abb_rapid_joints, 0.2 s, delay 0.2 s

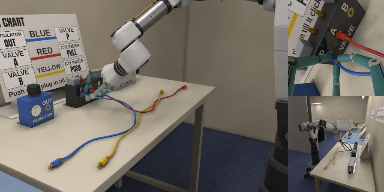R joints 106 1 -125 87 -136 55 108, 717 103 55, 78 9 -61, -61 -7 -79, 12, tips 0 -17 199, 9 4 198, -8 6 197. Torso joints 315. Base. Camera -114 733 392, 62 -72 -31, -75 -66 1
MoveAbsJ [106.4,1.4,-125.1,86.5,-136.4,55.5,107.5], vmax, fine, tool0;
g_MoveTo 12.0;
Set_thumb [0.0,-17.2,198.8];
Set_index [9.3,4.3,197.8];
Set_middle [-8.0,5.5,197.2];
Set_torso [314.7];
Set_base [0.0,0.0,0.0];

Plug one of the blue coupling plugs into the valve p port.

MoveAbsJ [106.0,1.2,-124.9,83.4,-135.6,53.8,105.3], vmax, fine, tool0;
g_MoveTo 0.0;
Set_thumb [0.0,-17.0,198.7];
Set_index [-8.5,-1.6,191.8];
Set_middle [6.5,-1.6,191.8];
Set_base [0.1,0.1,0.0];
